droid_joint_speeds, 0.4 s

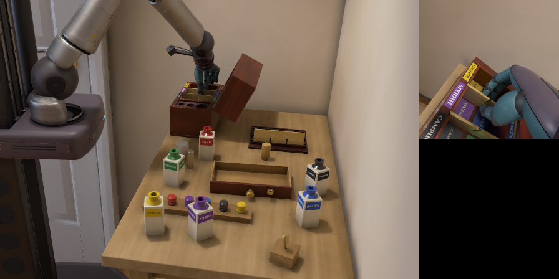R joints -18 37 20 101 43 23 -86, 434 369 90, 1 2 -100, 16 99 2, 13, tips 15 32 124, 23 60 125, 6 61 125, -10 42 58, -22 41 52. Torso joints 665. Base. Camera 443 -1122 667, 1 89 -45, 100 0 3

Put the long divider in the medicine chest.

[-0.03, -0.08, -0.05, -0.01, -0.04, 0.08, 0.09, 0.86, 0.000, 0.000, 0.000, 0.000, 0.000, 0.000, 0.000, 0.000, 0.000, 0.000, -0.002, 0.011, -0.001, 0.001, 0.010, 0.000, 0.000, 0.000, 0.000]
